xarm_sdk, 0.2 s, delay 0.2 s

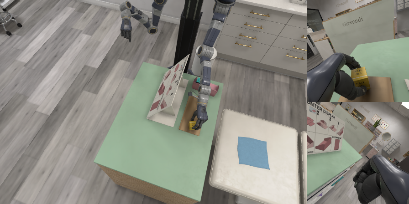R 365 -356 217, 39 16 -91, 84 35 42, 0, tips 21 44 81, 18 48 125, 6 43 74, -10 41 66, -23 39 60. L 785 242 46, 51 -22 -83, -81 -46 -37, 41, tips 15 -18 124, 24 -73 126, 6 -73 125, -10 -41 57, -22 -41 53. Base. Camera 1375 147 1209, -49 -15 -86, -32 95 2
right.set_servo_cartesian([364.6, -355.8, 216.7, 155.0, -0.1, 112.5])
right.set_gripper_position(0)
right.move_thumb(21.3, 43.8, 80.6)
right.move_index(17.7, 47.6, 124.5)
right.move_middle(5.9, 43.3, 74.5)
right.move_ring(-10.0, 40.6, 65.9)
right.move_little(-22.5, 38.5, 60.1)
left.set_servo_cartesian([785.3, 241.9, 45.9, -156.0, -24.1, -70.5])
left.set_gripper_position(359)
left.move_thumb(15.1, -17.8, 124.4)
left.move_index(23.5, -73.3, 125.5)
left.move_middle(6.2, -73.4, 124.8)
left.move_ring(-9.8, -41.3, 57.4)
left.move_little(-21.5, -40.6, 52.6)
base.move(0.0, 0.0, 0.0)

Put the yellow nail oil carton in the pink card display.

right.set_servo_cartesian([364.2, -356.0, 216.8, 155.0, -0.2, 112.5])
right.move_thumb(22.0, 44.4, 80.7)
right.move_index(17.3, 48.3, 124.3)
right.move_middle(5.9, 43.3, 74.4)
right.move_ring(-10.0, 40.6, 65.8)
right.move_little(-22.3, 38.5, 60.4)
left.set_servo_cartesian([753.2, 244.5, 113.2, -156.0, -24.1, -72.9])
left.set_gripper_position(228)
left.move_thumb(16.2, -35.0, 121.3)
left.move_index(22.7, -64.7, 124.1)
left.move_middle(6.0, -65.7, 122.6)
left.move_ring(-9.9, -41.8, 56.4)
left.move_little(-21.5, -41.4, 50.8)
base.move(0.1, 0.1, 0.0)
